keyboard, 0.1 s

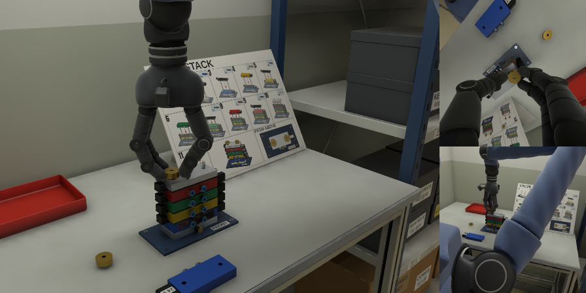R -81 287 653, 0 100 0, -100 0 9, 19, tips 0 -21 177, 15 20 178, -15 21 178. Base. Camera 427, 0 36 93, 100 0 0

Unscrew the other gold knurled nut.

> q1 x1 thumb 0 -1 1 index 0 0 -2 middle 0 -1 1
